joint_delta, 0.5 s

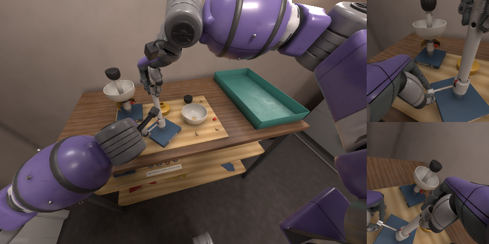R joints 134 47 -91 114 -105 65 -134, 536 -82 224, 4 3 -100, 89 45 5, 13, tips 16 30 124, 24 58 126, 7 57 125, -11 43 56. L joints 85 24 -71 126 -163 104 -62, 488 -18 91, 25 -42 -87, -86 -52 0, 2, tips 16 -34 124, 16 -57 126, 7 -45 63, -10 -43 56. Torso joints 369. Base. Head -24 47. Camera 177 -32 448, 62 -27 -73, -40 -92 0

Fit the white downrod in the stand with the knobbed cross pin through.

R509457482532405617756487t501514496i498492497m499493497r500500500 L504500498499504501502498t502486495i503514495m500500500r500500500
